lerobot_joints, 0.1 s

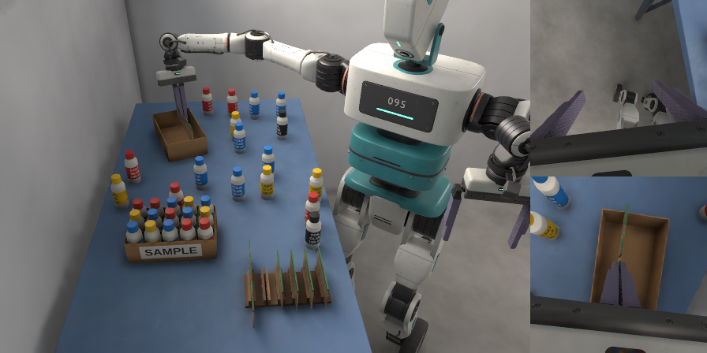R joints 88 103 -88 46 -73 98 -114, 188 -743 105, 17 26 -95, 84 -54 0, 2. L joints 142 65 -125 120 114 -92 74, 360 300 213, 0 0 -100, 42 -91 0, 128. Torso joints 371. Base. Camera 1226 332 919, -66 -46 -60, -57 82 0
{"right_j1.pos": 88.1, "right_j2.pos": 103.0, "right_j3.pos": -88.0, "right_j4.pos": 45.6, "right_j5.pos": -73.0, "right_j6.pos": 98.0, "right_j7.pos": -113.5, "right_grip.pos": 1, "left_j1.pos": 141.7, "left_j2.pos": 64.8, "left_j3.pos": -124.7, "left_j4.pos": 119.9, "left_j5.pos": 114.0, "left_j6.pos": -91.8, "left_j7.pos": 74.1, "left_grip.pos": 100, "t1.pos": 371.4, "forward.pos": 0.0, "left.pos": 0.0, "turn_left.pos": 0.0}

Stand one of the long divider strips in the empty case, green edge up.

{"right_j1.pos": 88.0, "right_j2.pos": 103.0, "right_j3.pos": -93.1, "right_j4.pos": 45.7, "right_j5.pos": -69.4, "right_j6.pos": 94.3, "right_j7.pos": -114.7, "right_grip.pos": 0, "left_j1.pos": 141.7, "left_j2.pos": 64.9, "left_j3.pos": -124.7, "left_j4.pos": 119.9, "left_j5.pos": 113.9, "left_j6.pos": -91.8, "left_j7.pos": 74.1, "left_grip.pos": 100, "t1.pos": 371.4, "forward.pos": 0.0, "left.pos": -0.1, "turn_left.pos": 0.0}
